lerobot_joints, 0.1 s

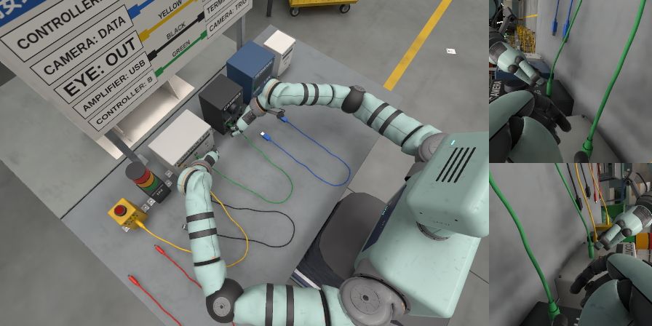R joints 80 36 -45 78 93 -67 -37, 670 -21 64, 57 3 -82, -6 100 0, 17, tips 15 19 91, 15 60 92, 6 36 59. L joints 78 56 -51 83 111 -59 -53, 670 147 63, 58 -3 -82, 5 100 0, 17, tips 16 -18 91, 15 -60 92, 5 -36 58. Torso joints 165. Base. Camera 377 329 821, 22 -32 -92, -79 -61 2
{"right_j1.pos": 80.3, "right_j2.pos": 36.4, "right_j3.pos": -45.3, "right_j4.pos": 78.1, "right_j5.pos": 92.8, "right_j6.pos": -66.7, "right_j7.pos": -37.3, "right_grip.pos": 21, "right_thumb_x.pos": 15.3, "right_thumb_y.pos": 18.7, "right_thumb_z.pos": 90.8, "right_index_x.pos": 14.7, "right_index_y.pos": 60.4, "right_index_z.pos": 91.6, "right_middle_x.pos": 5.5, "right_middle_y.pos": 36.1, "right_middle_z.pos": 58.5, "left_j1.pos": 78.1, "left_j2.pos": 56.2, "left_j3.pos": -51.3, "left_j4.pos": 82.6, "left_j5.pos": 111.2, "left_j6.pos": -59.5, "left_j7.pos": -53.2, "left_grip.pos": 21, "left_thumb_x.pos": 15.6, "left_thumb_y.pos": -18.4, "left_thumb_z.pos": 91.1, "left_index_x.pos": 14.6, "left_index_y.pos": -59.6, "left_index_z.pos": 91.6, "left_middle_x.pos": 5.5, "left_middle_y.pos": -36.2, "left_middle_z.pos": 57.9, "t1.pos": 164.6, "forward.pos": 0.0, "left.pos": 0.0, "turn_left.pos": 0.0}

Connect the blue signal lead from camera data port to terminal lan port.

{"right_j1.pos": 79.8, "right_j2.pos": 40.6, "right_j3.pos": -45.1, "right_j4.pos": 86.2, "right_j5.pos": 93.3, "right_j6.pos": -68.7, "right_j7.pos": -31.4, "right_grip.pos": 22, "right_thumb_x.pos": 14.8, "right_thumb_y.pos": 17.7, "right_thumb_z.pos": 91.0, "right_index_x.pos": 14.7, "right_index_y.pos": 61.8, "right_index_z.pos": 91.5, "right_middle_x.pos": 5.5, "right_middle_y.pos": 36.4, "right_middle_z.pos": 61.3, "left_j1.pos": 79.2, "left_j2.pos": 59.1, "left_j3.pos": -51.8, "left_j4.pos": 89.8, "left_j5.pos": 109.5, "left_j6.pos": -59.5, "left_j7.pos": -46.3, "left_grip.pos": 22, "left_thumb_x.pos": 13.6, "left_thumb_y.pos": -18.4, "left_thumb_z.pos": 90.1, "left_index_x.pos": 13.5, "left_index_y.pos": -60.3, "left_index_z.pos": 91.6, "left_middle_x.pos": 5.5, "left_middle_y.pos": -36.2, "left_middle_z.pos": 61.9, "t1.pos": 164.7, "forward.pos": 0.0, "left.pos": 0.0, "turn_left.pos": 0.0}
